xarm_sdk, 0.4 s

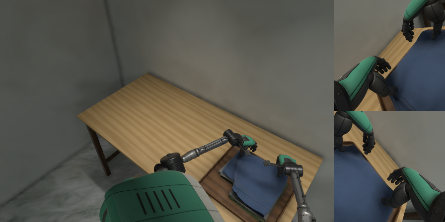R 748 -110 866, 13 5 -99, 93 35 14, 56, tips 15 11 124, 21 82 126, 4 82 125, -13 82 122, -28 84 109. L 747 62 862, 11 -6 -99, -92 38 -12, 56, tips 15 -11 125, 21 -82 125, 4 -82 125, -12 -82 122, -28 -84 109. Base. Camera -122 -180 1930, 53 51 -67, 66 -75 -5
right.set_servo_cartesian([748.3, -110.5, 866.2, 172.1, 0.2, 110.9])
right.set_gripper_position(492)
right.move_thumb(15.0, 11.4, 124.5)
right.move_index(21.4, 81.9, 125.6)
right.move_middle(4.1, 81.9, 125.3)
right.move_ring(-12.5, 82.4, 121.8)
right.move_little(-27.6, 84.0, 109.0)
left.set_servo_cartesian([747.5, 61.9, 862.4, -172.9, -0.5, -112.7])
left.set_gripper_position(496)
left.move_thumb(14.7, -11.2, 124.6)
left.move_index(21.4, -82.4, 125.2)
left.move_middle(3.6, -82.2, 125.1)
left.move_ring(-12.3, -82.1, 121.6)
left.move_little(-27.7, -84.0, 109.3)
base.move(0.0, 0.0, 0.0)

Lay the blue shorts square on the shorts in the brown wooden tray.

right.set_servo_cartesian([767.0, -109.8, 871.4, 166.4, 0.5, 110.9])
right.set_gripper_position(489)
right.move_thumb(14.8, 11.1, 124.2)
right.move_index(21.4, 82.1, 125.6)
right.move_middle(4.1, 82.5, 125.3)
right.move_ring(-12.3, 82.5, 121.9)
right.move_little(-27.5, 84.1, 108.9)
left.set_servo_cartesian([767.4, 62.6, 868.6, -166.9, -0.4, -112.7])
left.set_gripper_position(495)
left.move_thumb(14.8, -11.3, 124.8)
left.move_index(21.4, -82.0, 125.2)
left.move_middle(3.9, -82.7, 124.8)
left.move_ring(-12.8, -81.7, 122.2)
left.move_little(-27.6, -84.1, 109.2)
base.move(0.0, -0.1, 0.0)
